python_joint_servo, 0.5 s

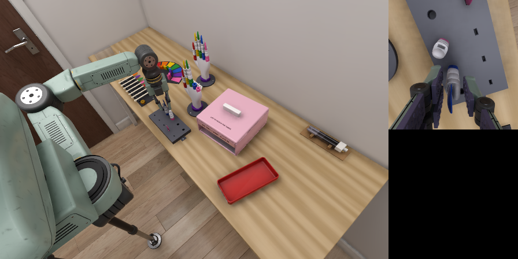R joints -98 109 88 109 71 86 -80, 572 308 860, 0 0 -100, -94 35 0, 24. Torso joints 583. Base. Camera 360 -337 1495, 28 55 -79, 78 -61 -15
arm.servo_j([-1.711, 1.904, 1.533, 1.901, 1.242, 1.502, -1.400])
arm.gripper.move(0.024)
torso.move(0.583)
base.move(0.000, 0.000, 0.000)

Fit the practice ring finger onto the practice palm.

arm.servo_j([-1.709, 1.898, 1.545, 1.905, 1.251, 1.492, -1.412])
arm.gripper.move(0.000)
